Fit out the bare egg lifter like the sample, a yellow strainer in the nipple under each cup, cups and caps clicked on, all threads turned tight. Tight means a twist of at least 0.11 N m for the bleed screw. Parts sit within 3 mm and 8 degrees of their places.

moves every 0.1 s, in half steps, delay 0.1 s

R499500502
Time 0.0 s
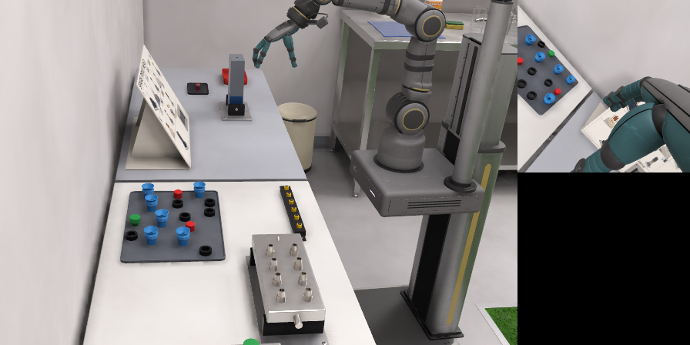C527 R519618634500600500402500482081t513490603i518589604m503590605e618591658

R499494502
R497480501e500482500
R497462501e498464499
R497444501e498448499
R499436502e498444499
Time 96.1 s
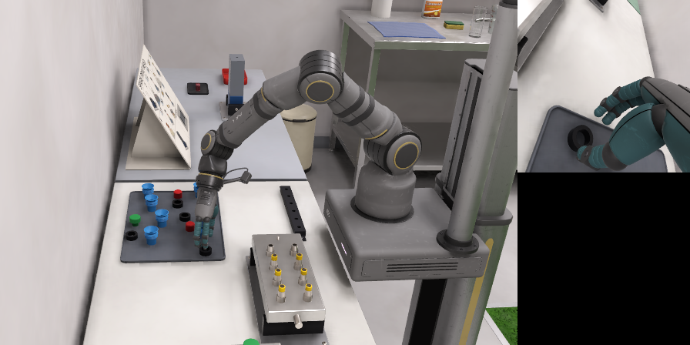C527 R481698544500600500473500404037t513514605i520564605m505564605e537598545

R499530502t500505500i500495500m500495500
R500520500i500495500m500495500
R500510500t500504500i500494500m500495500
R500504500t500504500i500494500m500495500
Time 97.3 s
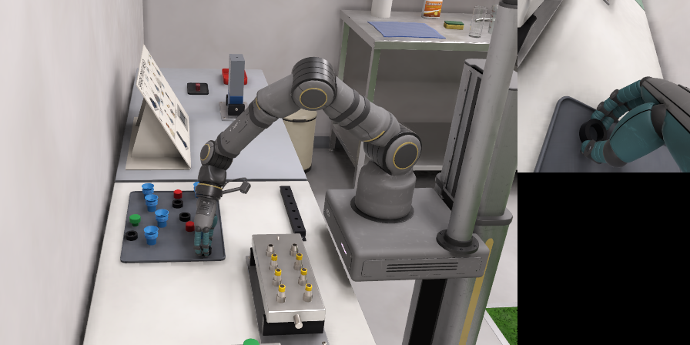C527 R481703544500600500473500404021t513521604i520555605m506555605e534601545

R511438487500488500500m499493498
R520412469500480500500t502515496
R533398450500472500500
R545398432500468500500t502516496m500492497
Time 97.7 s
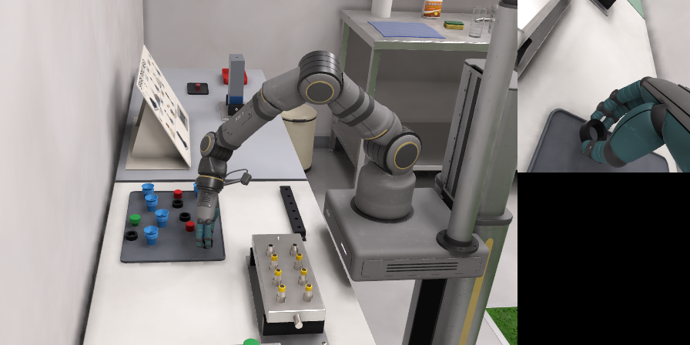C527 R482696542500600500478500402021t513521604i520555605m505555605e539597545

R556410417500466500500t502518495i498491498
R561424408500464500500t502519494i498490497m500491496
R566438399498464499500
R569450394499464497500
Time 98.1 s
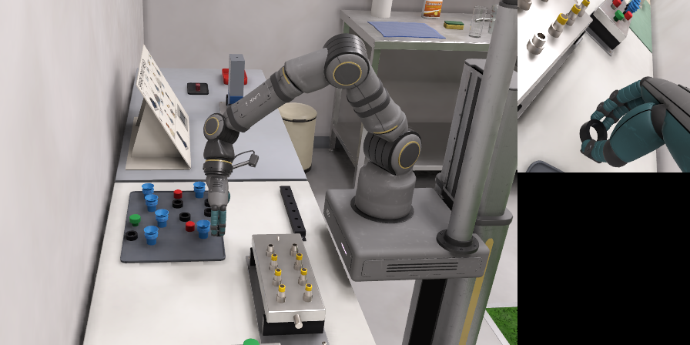C527 R491680529499600501497500400021t513522604i520554606m505555605e551587544

R571460390499466497500t501513497i499493498m500494498
R573468389500466500500
R573478389500466500500
R574486387500466500500
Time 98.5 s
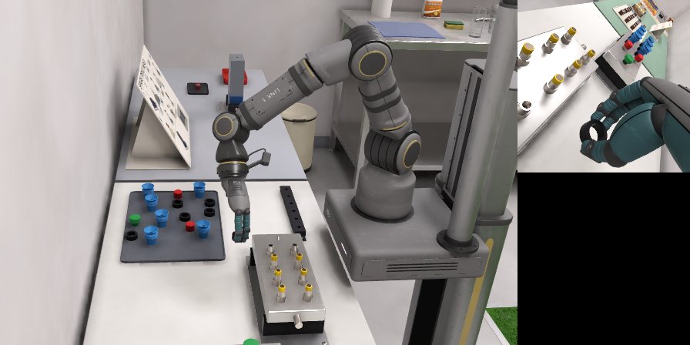C527 R502673512500600500517500401021t513521604i520554605m505555605e560583543

R574496387499466497500
R574502387498466499500
R568512398498470499500
R556520417500476500500
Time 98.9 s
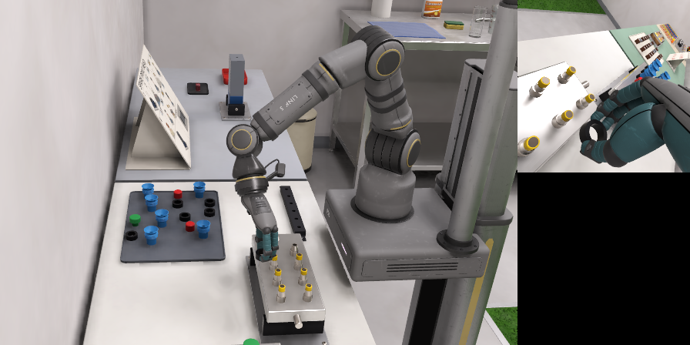C527 R514671493500600500535500406021t513521604i520554605m505555605e563582540

R537520444500484500500
R518514470
R507506490498496499500
R501500498
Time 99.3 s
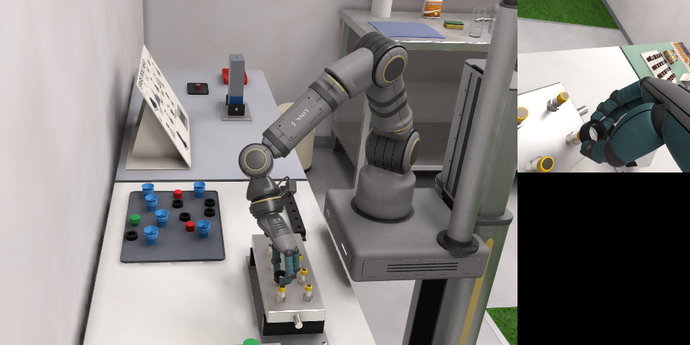C527 R522675481500600501546501411021t513521604i520554605m505555605e564584535

hold
hold
R499524502
R502546501
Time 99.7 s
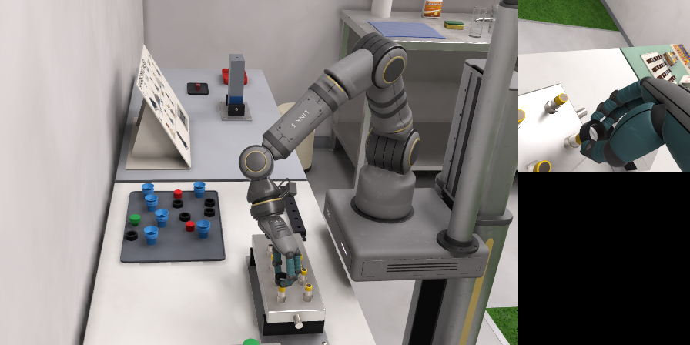C527 R522675481500600500546500411021t513521604i520554605m505555605e564584535

R502552501
R500538500
R499524502
R499518502
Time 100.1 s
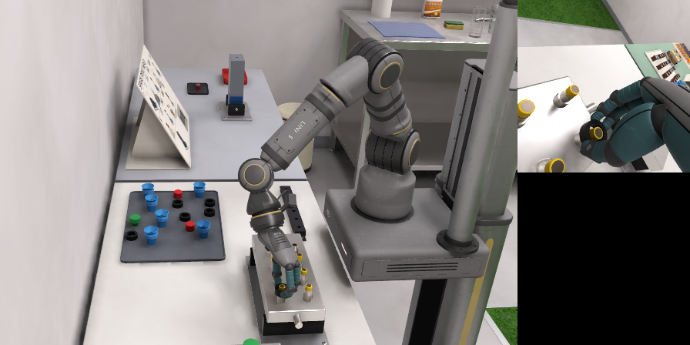C527 R522682481500600500546500411021t513521604i520554605m505555605e561587532

hold
R499506502
hold
hold
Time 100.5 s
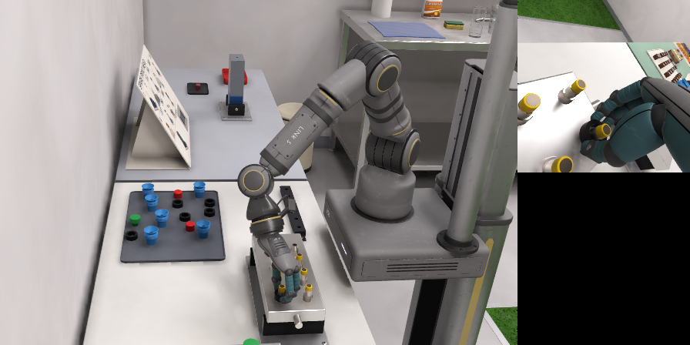C527 R522684481500600500546500411021t513521604i520554605m505555605e560587531

hold
Rt502514496
R497498501
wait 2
R499498502
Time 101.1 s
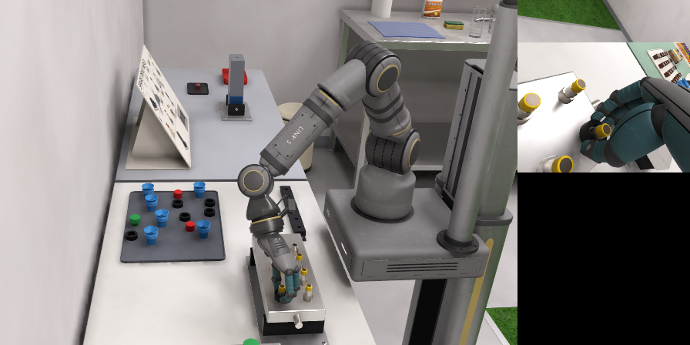C527 R522684481500600500546500411021t513521604i520554605m505555605e560588531

hold
R499498502
hold
Rt502510498i499495499m500496499
R499504502t501504500i500498500m500499500
R499510502t500499500i500501500m500501500
R499510502m500501500
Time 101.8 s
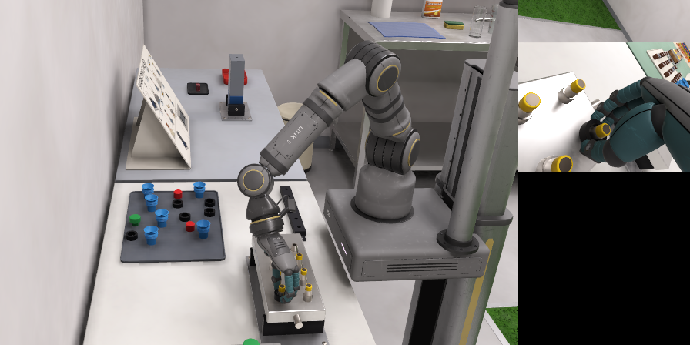C527 R522684481500600500546500411022t513521604i520555606m505556605e560588531

R499504502t500498500i500502500m500502500
R499496502t500498500i500502500m500502500
R499488502t500495500i500507500m500506500
R499468502500504500500i500507500m500506500
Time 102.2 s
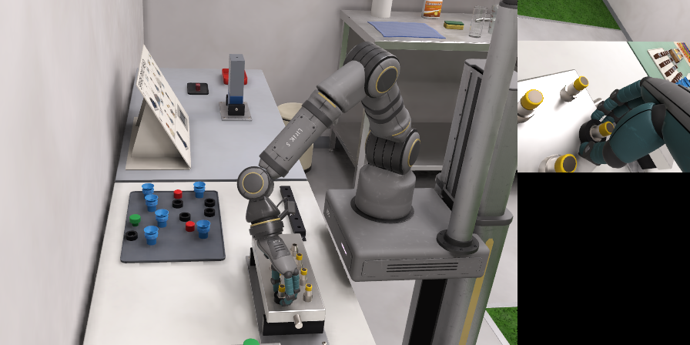C527 R522685481500600500546500411026t513518605i520557606m505558606e560588531

R498448508500508500500t500501500i500502500m500502500
R487438536500518500500t500499500i500503500m500503500
R471442571500526500500
R458456604500534500500
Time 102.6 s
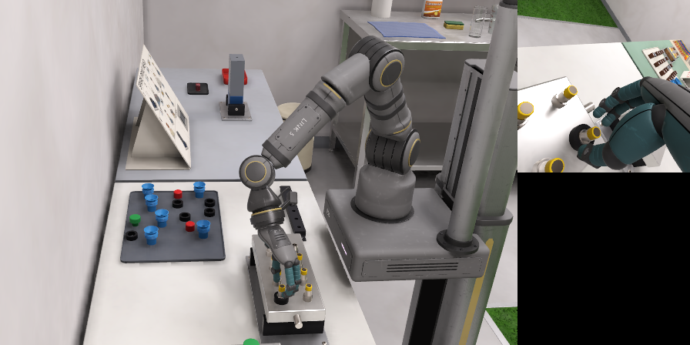C527 R522679482500600500543500410033t513516605i520562606m505562606e563585534

R452472623500536500500
R449484633500536500500
R449492635500536500500
R447496634501536498500
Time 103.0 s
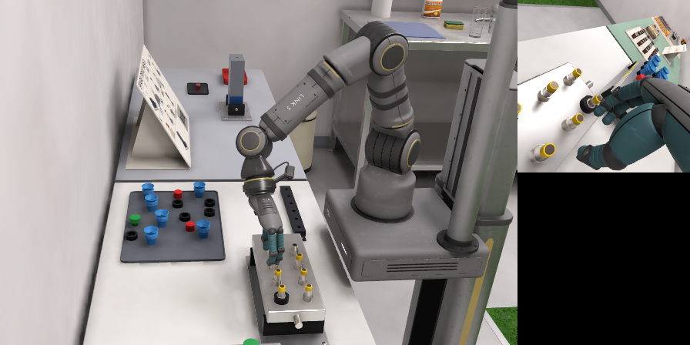C527 R515673500500600500524500403037t513515605i520564606m505564606e566580544

R449500635501536498500
R447504634501536498500e484502516
R447508634502538501500e478506510
R447510634502538501500
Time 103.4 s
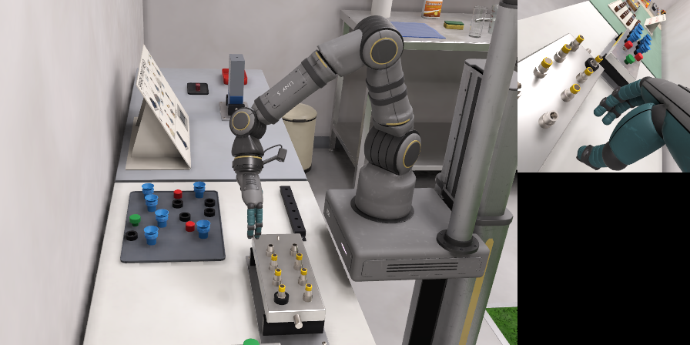C527 R506673522500600499504499400037t513515605i520564606m505564606e565579550

R449514635502538501500
R449518635500536500500
R449522635500536500500
R447526632500536500500
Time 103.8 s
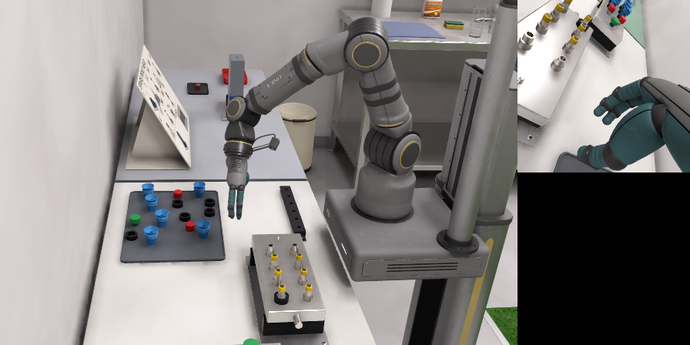C527 R498675544500600500482500402037t513515605i520564606m505564606e559581551

R450530631502536501500
R450538629502536501500
R451546627502538501500
R453560620500538500500
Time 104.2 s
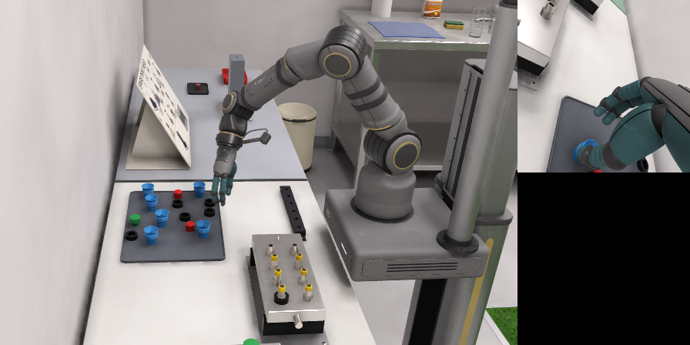C527 R489679565500600500463500407037t513515605i520564606m505564606e547587553

R456570612500536500500
R466572588500530500500
R476566562501522503500
R487546534501514503500
